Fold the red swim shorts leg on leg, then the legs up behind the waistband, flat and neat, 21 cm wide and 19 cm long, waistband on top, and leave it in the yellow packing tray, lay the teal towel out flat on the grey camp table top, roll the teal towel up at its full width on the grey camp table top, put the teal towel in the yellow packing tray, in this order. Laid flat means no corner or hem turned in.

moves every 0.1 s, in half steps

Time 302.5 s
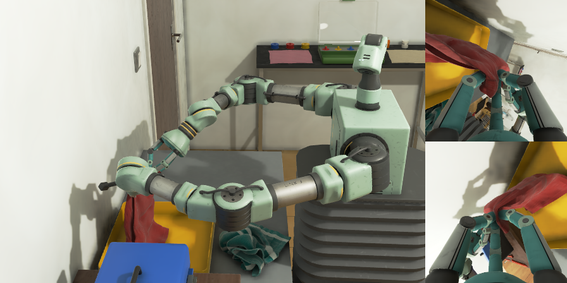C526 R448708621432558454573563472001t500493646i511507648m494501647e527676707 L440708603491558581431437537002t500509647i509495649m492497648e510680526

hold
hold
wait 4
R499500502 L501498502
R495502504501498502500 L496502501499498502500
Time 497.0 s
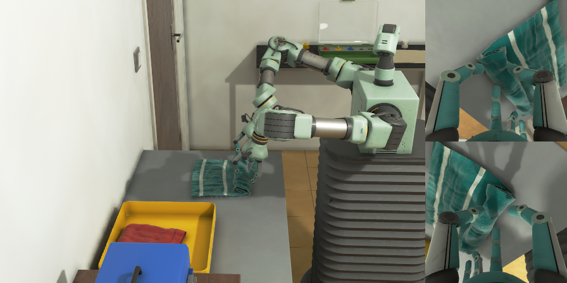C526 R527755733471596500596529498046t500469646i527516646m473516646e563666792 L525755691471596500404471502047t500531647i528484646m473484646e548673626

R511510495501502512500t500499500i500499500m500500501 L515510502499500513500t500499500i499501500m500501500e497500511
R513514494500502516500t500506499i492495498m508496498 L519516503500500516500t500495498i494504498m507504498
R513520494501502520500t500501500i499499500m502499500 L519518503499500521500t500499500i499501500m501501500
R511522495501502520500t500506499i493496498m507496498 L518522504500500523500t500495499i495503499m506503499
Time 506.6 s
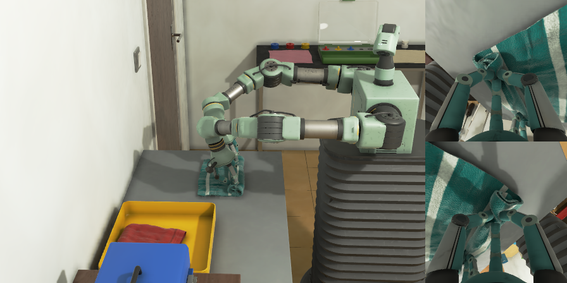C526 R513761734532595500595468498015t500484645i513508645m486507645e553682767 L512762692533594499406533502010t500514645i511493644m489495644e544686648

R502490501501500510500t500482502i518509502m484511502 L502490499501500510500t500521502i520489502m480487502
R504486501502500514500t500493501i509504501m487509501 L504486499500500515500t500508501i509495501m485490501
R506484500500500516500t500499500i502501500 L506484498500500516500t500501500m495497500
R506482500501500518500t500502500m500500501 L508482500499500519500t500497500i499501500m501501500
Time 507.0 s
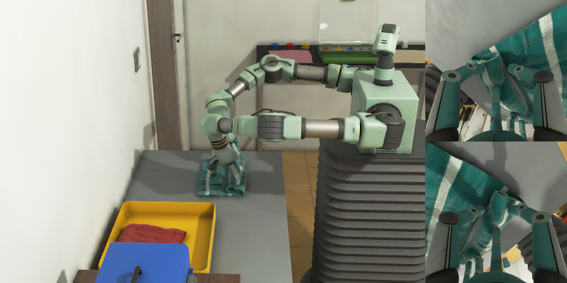C526 R513760734524597500597476498050t500468647i528516646m470518646e554678771 L511760692526597499403526502050t500532647i528484646m470482646e544683644

R508480500499500521500m503497500 L509480502501500520500t500498500m504503500
R510478499500500523500m504497500e512466528 L511476501500500523500
R514476498500500525500m503498500e515464531 L515476500500500525500
R518474499501500527500 L518476499501500527500
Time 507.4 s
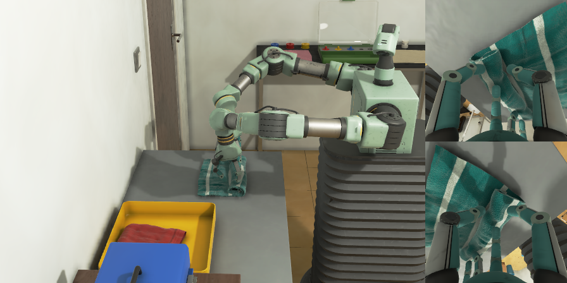C526 R514757734511599500599489498046t500470646i527516646m473516647e557672778 L512757692512599499401513502045t500530647i527485646m473485646e545678638

R522476498499500527500 L520476499502500529500e508468469
R522480498500500529500 L525480500502500529500
R524486498500500529500 L527484499500500529500
R524492498502500529500 L527492499500500529500
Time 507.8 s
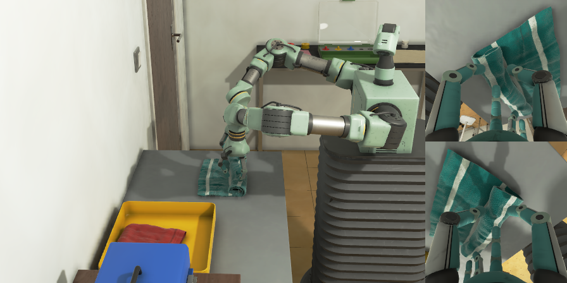C526 R517753734494600501600506498045t500470646i527516646m474515647e560666784 L515754692495600499400495502045t500530647i527485646m474485646e547672632

R524496498501500527500 L526496497500500529500
R524500498501500527500 L525500500502500529500
R524502498499500527500 L525502500502500529500
R524504498500500525500 L522504498500500525500
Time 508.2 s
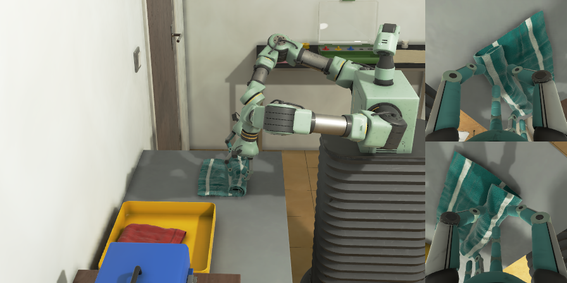C526 R520754733477597501597523498045t500470646i527516646m474515647e562663788 L519754692477597500403477502045t500530647i527485646m474485646e548669629

R520504499499500521500 L520504499500500523500
R516502498500500516500 L515504500500500516500
R512500497499500511500 L511502501501500510500
hold
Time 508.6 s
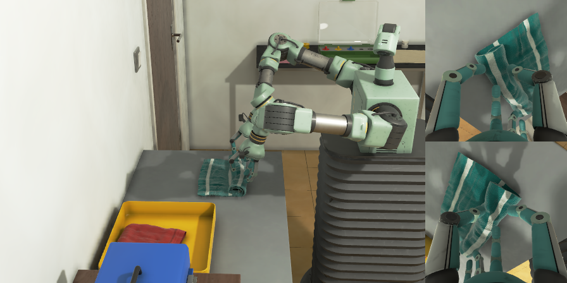C526 R522754733466594501594534498045t500470646i527516646m474515647e563662789 L521754692466594500406466502045t500530647i527485646m474485646e548669629

R504498499 L504498499501500502500
hold
hold
hold
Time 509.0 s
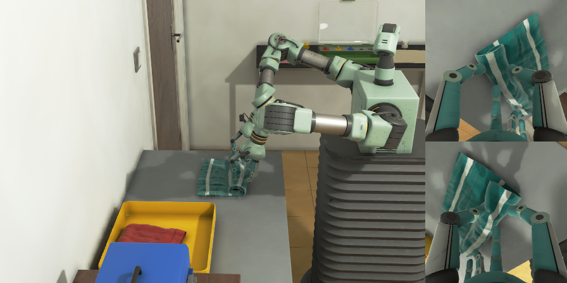C526 R523754733466594501594534498045t500470646i527516646m474515647e563662789 L521755692466594500406466502045t500530647i527485646m474485646e548669628

R496496501t500503500i497498500m503498500 L494496502499500498500t500497500i497501500m503501500
R486494502501502496500t500505498i494496498m507496497 L486492502501502496500t500495498i494503498m506503498
R472492503500502492500t500503500i498499500m502499500 L471490502500502492500t500497500i498501500m502501500
R462490504501504487500t500505498i494496498m507496497 L461490500501502487500t500494498i494504498m506504498
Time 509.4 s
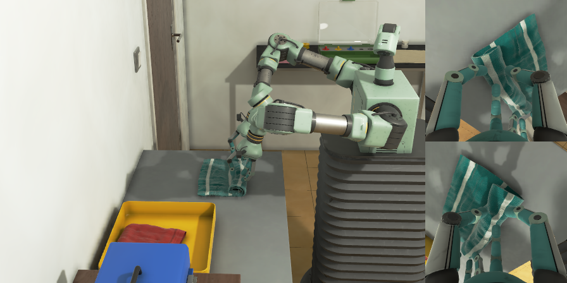C526 R519754733469595501595531497036t500473646i523513646m478513646e563663789 L518754692469595501405469503037t500526646i523487646m477487646e548669628

R454492506500504485500t500510497i487493495m513492495 L452490500500502485500t500489497i487507495m512507495
R448492506500504484500t500501500i498499500m503498500 L447490502500502484500t500501501i501499501m499499501
R446494506499502482500t500496502i504503502m494503502 L445492503500502484500t500505502
R444496507499502482500 L443494503499502482500
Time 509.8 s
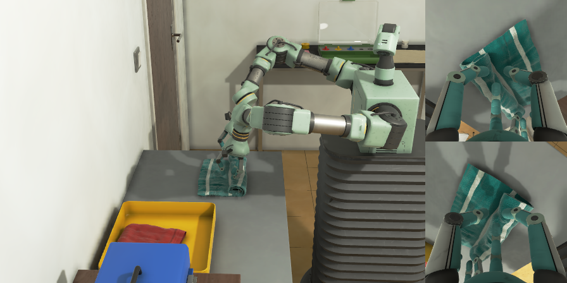C526 R510753734479598502598521495031t500475646i520512645m481511645e561665786 L509753693479598501402479504034t500525646i521487646m479487646e547670630

R444498507500502484500i505503502 L443498503500502484500
R442502507500502484500m497502501 L439502504500502484500
R439506506498502486500 L437506505500502484500
R438510507498502486500 L437510505500502484500
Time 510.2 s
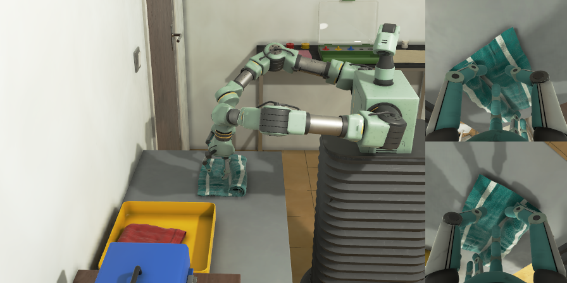C526 R500754736489599501599511493038t500473646i523514646m476514646e557670779 L498754693490599500401490505038t500527647i523486647m477486646e545675638

R440514508498502486500 L441514504500502485500
R446518506500502484500 L445518503498500486500
R456520506500500485500 L455522502498500486500
R468524503499500488500 L466524503499502488500
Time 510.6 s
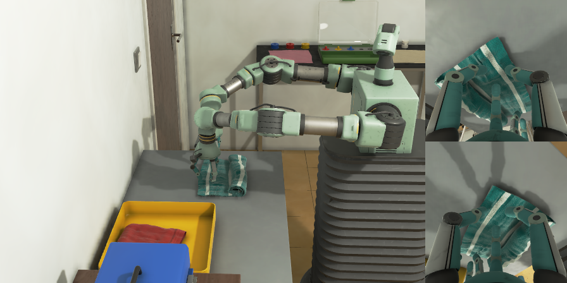C526 R490758737499600501600501493038t500473646i523514646m476514646e553679767 L488758694500600500400500505038t500527647i523486647m477486646e544682650

R478530502500500492500 L478532502500502492500
R488536501 L488536501
R496534499499500498500 L496534499499500498500
R500528500499500498500 L499526498
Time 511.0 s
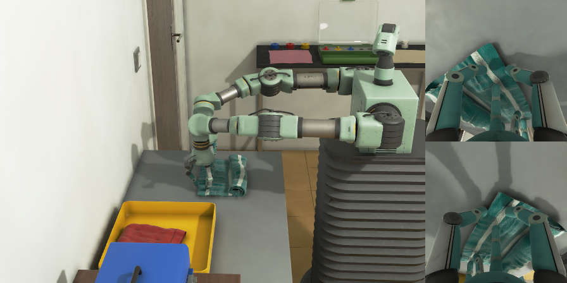C526 R487764737503600500600497493038t500473646i523514646m476514647e552688759 L485764695503600500400503506038t500527647i523486647m477486646e545690660

R502516501 L504516499
hold
hold
R508496500
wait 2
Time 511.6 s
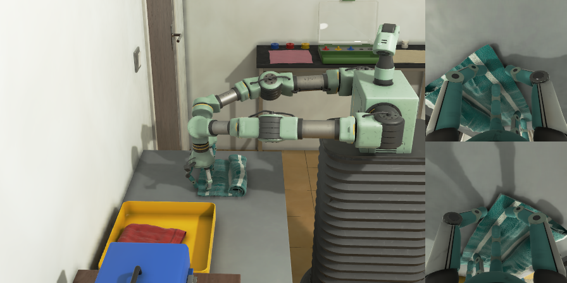C526 R487766737504600500600496493038t500473646i523514646m476514647e552691756 L485766695503600500400503506038t500527647i523486647m477486646e545693663

hold
hold
R509496502 L510496497
R511496501 L512496497
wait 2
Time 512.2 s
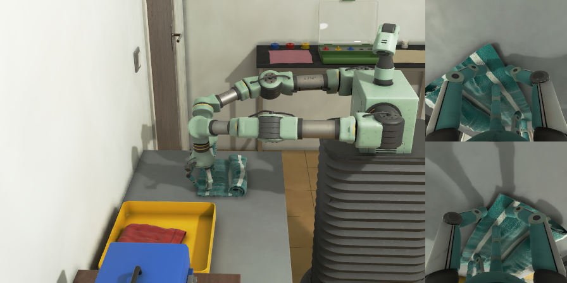C526 R487766737503600500600497493038t500473646i523514646m476514647e552690757 L485766695503600500400503506038t500527647i523486647m477486646e545692661

R508496500
hold
hold
hold
R506500500 L508498498
